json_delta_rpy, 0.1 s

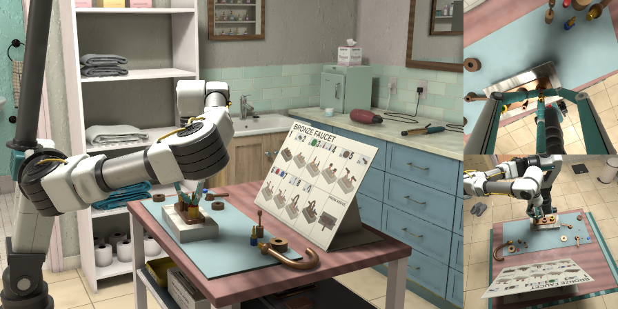R 442 -129 109, 0 0 -100, -83 -56 0, 9, tips 0 -10 198, 10 6 199, -9 6 198. Base. Camera -34 -1403 581, 41 88 -25, 91 -42 -1

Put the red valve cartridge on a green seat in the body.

{"arm": {"position": {"x": 0.5, "y": -0.7, "z": -2.4}, "grip": 0.00}}
